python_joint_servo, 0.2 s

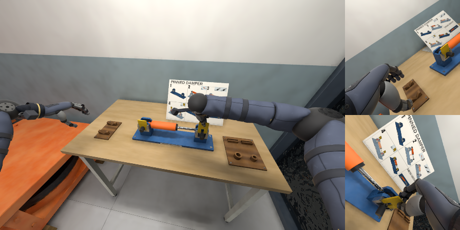R joints 95 29 -94 100 51 -98 70, 591 -150 175, -1 -36 -93, 99 -14 5, 0, tips 15 40 124, 24 54 126, 6 55 125, -10 43 56, -22 42 51. L joints 31 57 5 81 85 -74 -27, 580 478 203, 26 -25 -93, -88 34 -34, 62, tips 15 -9 124, 21 -86 125, 4 -85 125, -13 -86 121, -27 -88 109. Torso joints 663. Head 1 37. Camera 137 2 568, 80 2 -60, 2 -100 0
right.servo_j([1.654, 0.503, -1.632, 1.751, 0.884, -1.709, 1.227])
right.gripper.move(0.000)
right.move_thumb(0.015, 0.040, 0.124)
right.move_index(0.024, 0.054, 0.126)
right.move_middle(0.006, 0.055, 0.125)
right.move_ring(-0.010, 0.043, 0.056)
right.move_little(-0.022, 0.042, 0.051)
left.servo_j([0.543, 1.000, 0.096, 1.418, 1.491, -1.293, -0.471])
left.gripper.move(0.062)
left.move_thumb(0.015, -0.009, 0.124)
left.move_index(0.021, -0.086, 0.125)
left.move_middle(0.004, -0.085, 0.125)
left.move_ring(-0.013, -0.086, 0.121)
left.move_little(-0.027, -0.088, 0.109)
torso.move(0.663)
head.move(0.023, 0.645)

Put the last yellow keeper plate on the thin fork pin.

right.servo_j([1.645, 0.505, -1.636, 1.760, 0.875, -1.708, 1.238])
right.move_thumb(0.017, 0.061, 0.116)
right.move_index(0.021, 0.043, 0.121)
right.move_middle(0.005, 0.046, 0.121)
right.move_ring(-0.010, 0.042, 0.056)
right.move_little(-0.021, 0.041, 0.052)
left.servo_j([0.542, 1.000, 0.097, 1.419, 1.492, -1.293, -0.471])
left.move_middle(0.004, -0.086, 0.125)
left.move_ring(-0.012, -0.086, 0.121)
